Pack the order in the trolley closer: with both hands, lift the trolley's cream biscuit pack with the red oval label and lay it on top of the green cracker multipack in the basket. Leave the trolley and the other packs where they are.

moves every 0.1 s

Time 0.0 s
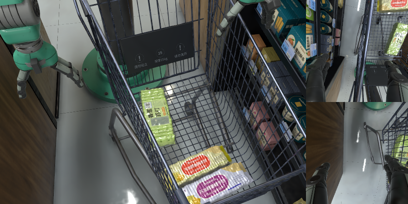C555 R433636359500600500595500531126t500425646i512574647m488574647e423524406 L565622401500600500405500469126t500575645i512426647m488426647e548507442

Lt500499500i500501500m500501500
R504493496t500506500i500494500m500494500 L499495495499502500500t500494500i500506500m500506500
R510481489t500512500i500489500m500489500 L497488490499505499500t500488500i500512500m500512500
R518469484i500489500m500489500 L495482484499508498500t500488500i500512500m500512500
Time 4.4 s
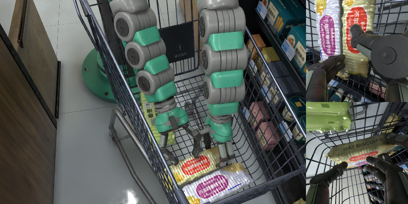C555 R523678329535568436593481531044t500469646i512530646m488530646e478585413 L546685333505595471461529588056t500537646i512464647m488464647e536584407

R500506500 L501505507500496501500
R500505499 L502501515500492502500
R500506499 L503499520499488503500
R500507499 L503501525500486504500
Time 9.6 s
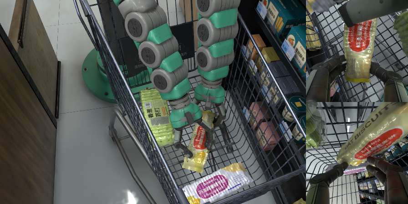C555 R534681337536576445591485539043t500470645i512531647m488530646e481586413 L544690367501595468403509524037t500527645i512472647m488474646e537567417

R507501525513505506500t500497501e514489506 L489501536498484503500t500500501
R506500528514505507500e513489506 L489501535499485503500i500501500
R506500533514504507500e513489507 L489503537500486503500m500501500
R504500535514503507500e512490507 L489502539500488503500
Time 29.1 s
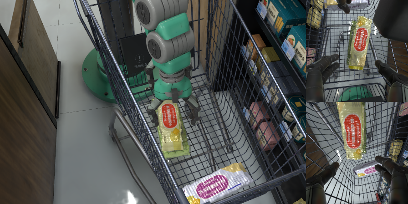C555 R515653346508597476599494510086t500448646i512551647m488551647e477556409 L512653381503593463403494478086t500552645i512449646m488449647e508530431

R502447509 L509446513
R502446509 L510446513
R502448510 L510448515
R502447510 L510448515
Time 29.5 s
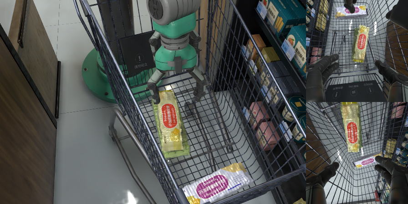C555 R515630350508597476599494510086t500448646i512551647m488551647e476538414 L516631386503593463403494478086t500552645i512449646m488449647e506511442

R502449510 L509447514
R502448510 L510448513
R503451509 L509450512
R502459507 L508458510
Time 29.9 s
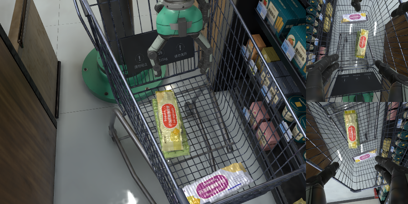C555 R516609354508597477599494510086t500448646i512551647m488551647e475523419 L520610392503593463403494477086t500552645i512449646m488449647e504496455

R501468506 L506467508
R501483503 L504482505
hold
R500501501
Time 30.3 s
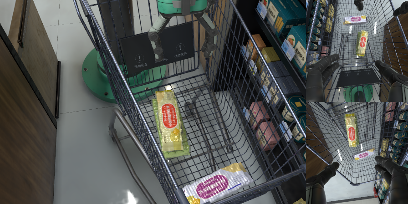C555 R517601355508597477599494510086t500448646i512551647m488551647e475518421 L521601395503593464403494477086t500552645i512449646m488449647e503490461

L500500499
hold
hold
hold
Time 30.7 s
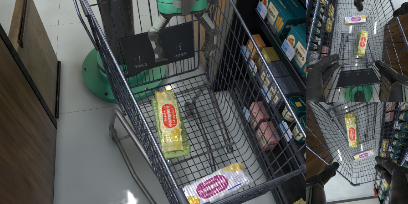C555 R517601355508597477599494510086t500448646i512551647m488551647e475518421 L521601394503593464403494477086t500552645i512449646m488449647e503490460

hold
hold
hold
hold
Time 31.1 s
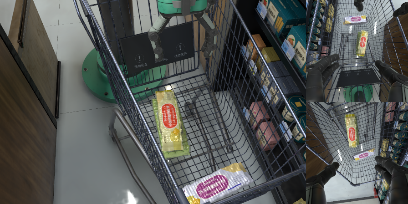C555 R517601355508597477599494510086t500448646i512551647m488551647e475518421 L521601394503593464403494477086t500552645i512449646m488449647e503490460

done
